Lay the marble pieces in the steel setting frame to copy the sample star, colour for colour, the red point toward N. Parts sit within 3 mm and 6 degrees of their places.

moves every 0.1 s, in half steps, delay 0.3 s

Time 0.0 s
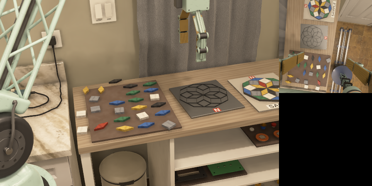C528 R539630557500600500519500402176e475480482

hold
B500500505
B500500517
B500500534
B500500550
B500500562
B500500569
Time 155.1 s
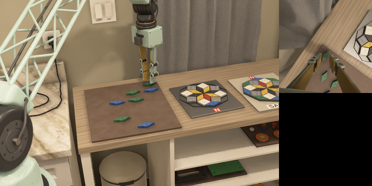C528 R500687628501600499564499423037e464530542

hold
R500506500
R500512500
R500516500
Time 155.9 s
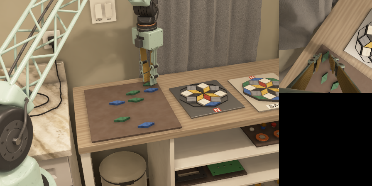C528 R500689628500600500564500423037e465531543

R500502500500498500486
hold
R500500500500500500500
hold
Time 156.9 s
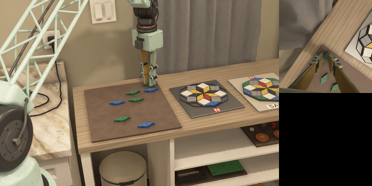C528 R500691628500600500564500423026e465532543

R507466496
R520456488500498500500
R546454472500492500500
R571464459500486500500
R590482449499480502500
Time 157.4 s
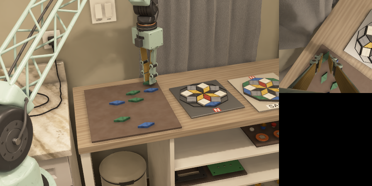C528 R501687628501600500564500423025e465530542

R599492445499474502500
R601498444498470501500
R601500444499468498500
R599502445499468496500
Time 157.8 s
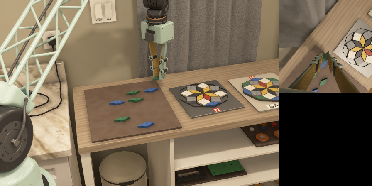C528 R514680620500600501571500430025e472525535

R600500442499466496500
R600500442499466498500
R600500442499468498500
R601504444499468498500
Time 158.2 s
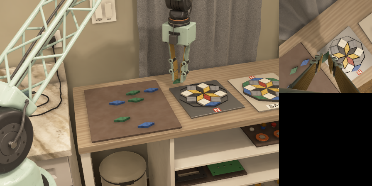C528 R535680609499600500585501448025e485525528

R599510445499470498500
R597518445499474498500
R591526449499480496500
R572530461499488496500
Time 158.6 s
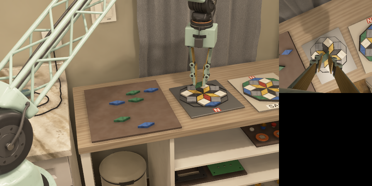C528 R556680598499600500596501470025e497528521

R549530474499492496500
R525518487
R507510496
hold
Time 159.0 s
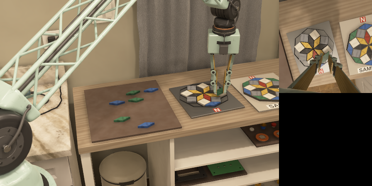C528 R575685588498600500599502486025e509534516

hold
hold
hold
R500504500
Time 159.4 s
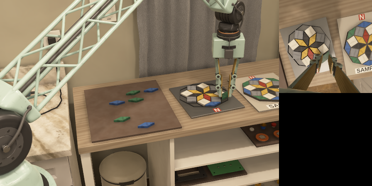C528 R578687586500600500599500487025e510536516

R500508500
R500512500
R500510500
R500506500
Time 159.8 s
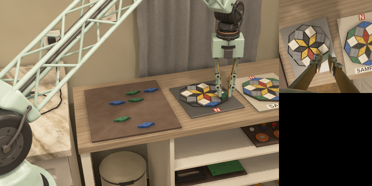C528 R578688586500600500599500487025e510536516

R500504500
hold
hold
R500500500500500500510
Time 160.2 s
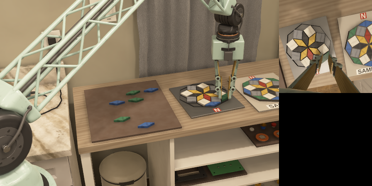C528 R578690586500600500599500487025e511538516

R500500500500500500505
hold
hold
hold
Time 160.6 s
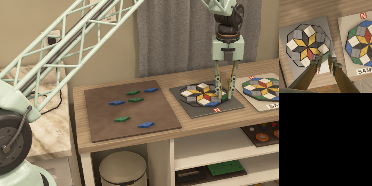C528 R578690586500600500599500487025e511537516

hold
R500494500
R498486501500500500506
R487468506500502500500
R470456511500506500500
R440456521500514500500
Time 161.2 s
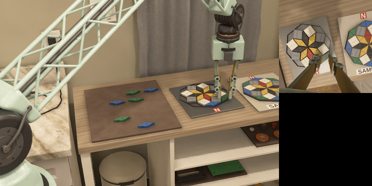C528 R578690586500600500599500487031e511537516

R413468531500522500500
R397484540498530501500
R393494541498534501500
R393500541499538502500
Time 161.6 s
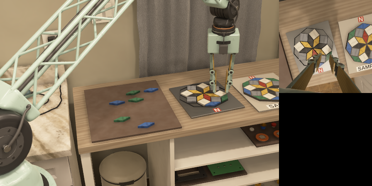C528 R572682588500600501598500482037e506530516

R391500540501540502500
R391498540501540502500
R391500541499538504500
R393502541499538504500
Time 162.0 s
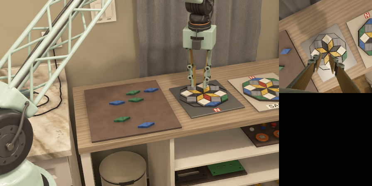C528 R550680596501600500591499459037e492523521

R393508541501538504500
R393516539501536502500
R396524538501530502500
R414528533501522502500
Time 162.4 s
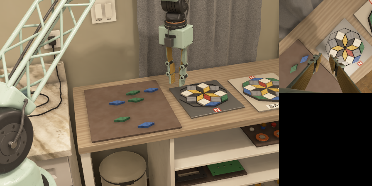C528 R527680604501600500576499435037e479519527

R438524524501514504500
R466518512
R487510504
R498502501
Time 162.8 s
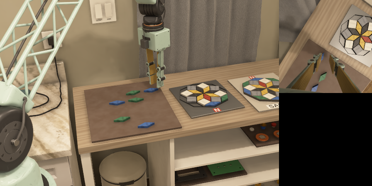C528 R506684611502600500559499419037e467519533

hold
hold
R500500500500500500500
hold
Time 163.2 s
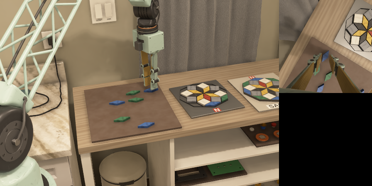C528 R501687613501600500557500418037e466521535

hold
R500506500
R500512500
R500516500
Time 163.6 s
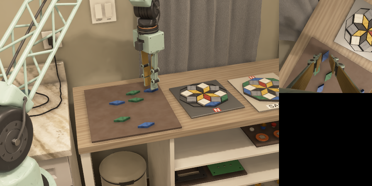C528 R501687613500600500557500418037e466521535

R500514500
R500510500
R500508500
hold
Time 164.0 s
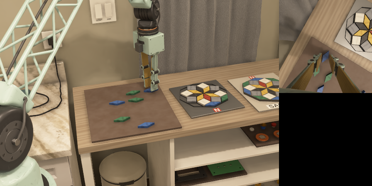C528 R501688613500600500557500418037e466522536

R500502500
R500502500500500500486
hold
R500500500
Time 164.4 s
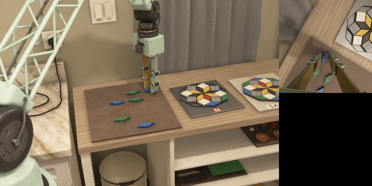C528 R501690613500600500557500418037e466523536

hold
hold
R500500500500500500495
hold
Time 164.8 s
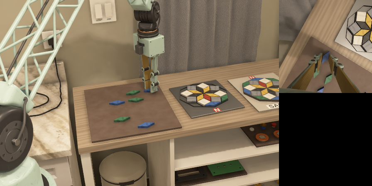C528 R501691613500600500557500418026e466523536

hold
R500494500
R500484500
R504468499500494500500
R508456498500486500500
R520454496498474501500
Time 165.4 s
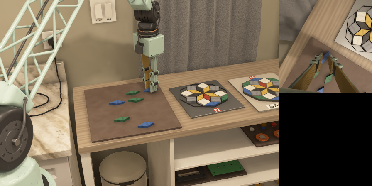C528 R501690613500600500557500418026e466523536

R532462495498466501500
R550482494499460502500
R566494491500460500500
R576502491500460500500
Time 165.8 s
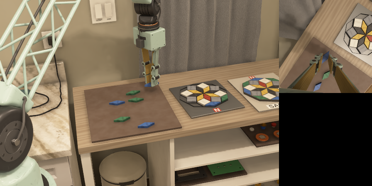C528 R503682613501600500565500424026e466518533

R580502490500462500500
R584500488502462499500
R584500488501460498500
R584500488501460498500
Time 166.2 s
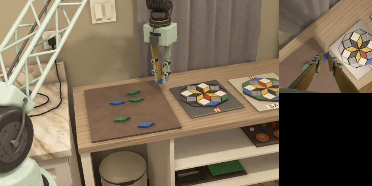C528 R516680611499600499584500446026e473520531

R584500488501462498500
R584500488501462498500
R582500489501460498500
R584502488501460498500
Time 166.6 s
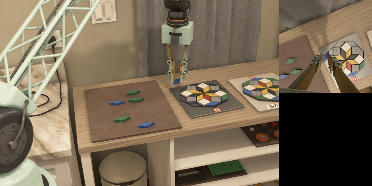C528 R533680609499600500596501473026e484525529

R584500488501462498500
R584502488501462498500
R584502488501460498500
R582502489501460496500
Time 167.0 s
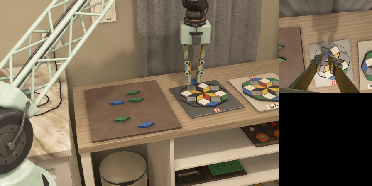C528 R551680607499600500600501502025e493531527

R576510491501462498500
R564518492501462498500
R552528493501462498500
R534530495501466496500
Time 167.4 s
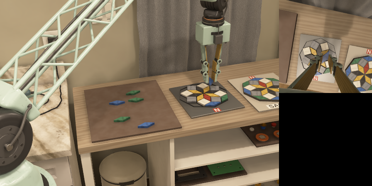C528 R568680605499600500595501530026e503540525

R520528498501472496500
R508518500501484498500
R502510499
hold
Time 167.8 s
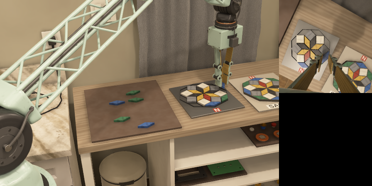C528 R579685604499600500584501555026e510549524

hold
hold
R500506500
R500510500
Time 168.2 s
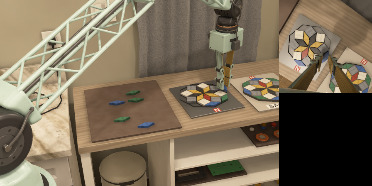C528 R580687604500600500579500561026e510550524

R500512500
R500510500
R500506500
R500504500
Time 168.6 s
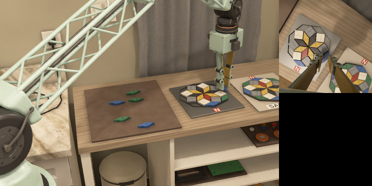C528 R580688604500600500580500561026e511550525

hold
hold
R498500501500498500510
R500500500500498500505
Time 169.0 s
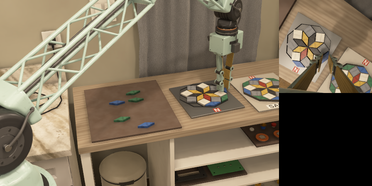C528 R580690604500600500580500561026e511551525

hold
hold
hold
hold
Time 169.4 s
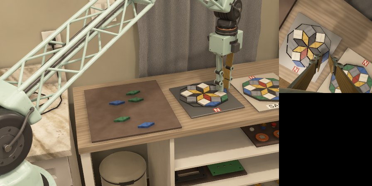C528 R580690604500600500579500561035e511551525

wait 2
R498494501
R498486501500500500506
R492468500
R480456497500498500500
R455456496500494500500
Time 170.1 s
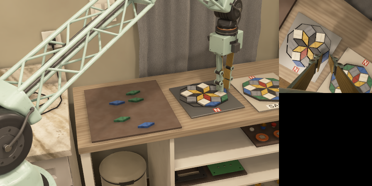C528 R580690604500600500579500561031e511551525

R429466493500492500500
R406484491498486501500
R393492489498482501500
R387498489498478501500
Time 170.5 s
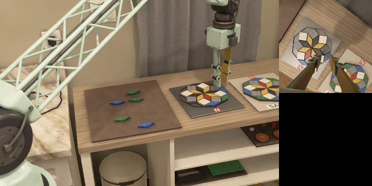C528 R576682603500600501578499563037e507543523

R385498489499476502500
R387498489497476503500
R387500489497476503500
R385500489497476503500
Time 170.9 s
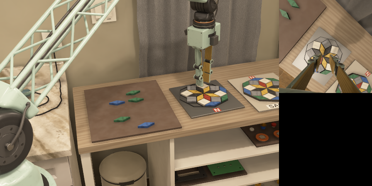C528 R555680601501600501570498572037e495527523

R385498489497476505500
R385500489497476505500
R387500489497476503500
R387502491497478503500
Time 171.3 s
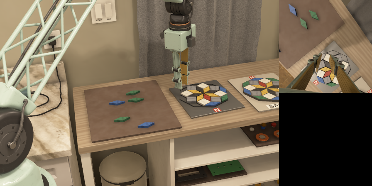C528 R531680598502600501556498583037e482516523

R387508491497478505500
R393516489499482504500
R404524490499484502500
R427528492499490502500
